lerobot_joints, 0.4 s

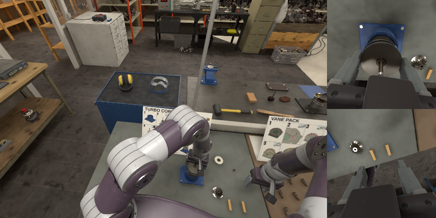R joints 23 4 50 105 0 21 -23, 330 -303 1093, 1 0 -100, 1 -100 0, 62. L joints -36 39 34 85 0 23 36, 385 -46 1010, 0 0 -100, 1 -100 0, 77. Torso joints 908. Base. Camera 19 21 1786, 67 19 -72, 28 -96 0
{"right_j1.pos": 22.8, "right_j2.pos": 3.6, "right_j3.pos": 49.9, "right_j4.pos": 105.0, "right_j5.pos": 0.1, "right_j6.pos": 21.0, "right_j7.pos": -23.2, "right_grip.pos": 66, "left_j1.pos": -35.9, "left_j2.pos": 38.9, "left_j3.pos": 33.5, "left_j4.pos": 84.6, "left_j5.pos": -0.1, "left_j6.pos": 22.6, "left_j7.pos": 36.3, "left_grip.pos": 82, "t1.pos": 908.2, "forward.pos": 0.0, "left.pos": 0.0, "turn_left.pos": 0.0}

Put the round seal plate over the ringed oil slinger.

{"right_j1.pos": 22.8, "right_j2.pos": 3.7, "right_j3.pos": 49.8, "right_j4.pos": 104.9, "right_j5.pos": 0.1, "right_j6.pos": 21.1, "right_j7.pos": -23.2, "right_grip.pos": 66, "left_j1.pos": -35.9, "left_j2.pos": 39.3, "left_j3.pos": 33.6, "left_j4.pos": 84.4, "left_j5.pos": -0.1, "left_j6.pos": 22.5, "left_j7.pos": 36.4, "left_grip.pos": 98, "t1.pos": 907.9, "forward.pos": -0.1, "left.pos": 0.0, "turn_left.pos": 0.0}
